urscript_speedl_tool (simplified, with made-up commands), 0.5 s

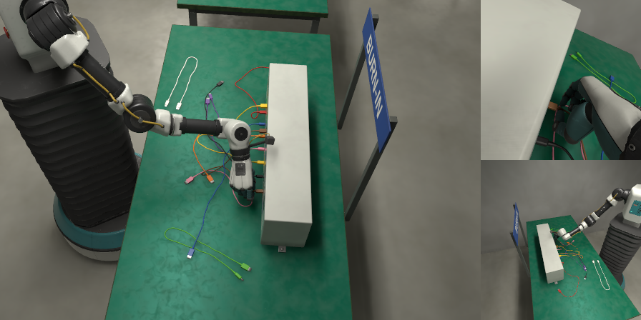R 83 1306 782, 29 96 -4, -14 0 -99, 2, tips 17 34 106, 18 59 107, 6 44 71, -10 40 62, -21 39 57. Base. Camera 1344, 3 82 57, 100 -3 0

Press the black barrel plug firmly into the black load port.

speedl(in_tool([-0.004, 0.002, -0.011, 0.00, 0.01, -0.02]), a=5)
rq_move(226)
set_thumb([-0.001, 0.000, -0.002])
set_index([0.001, 0.000, 0.000])
set_middle([0.001, -0.002, 0.008])
set_ring([0.000, -0.001, 0.007])
set_little([0.001, 0.000, 0.002])
set_base([0.000, 0.000, 0.000])
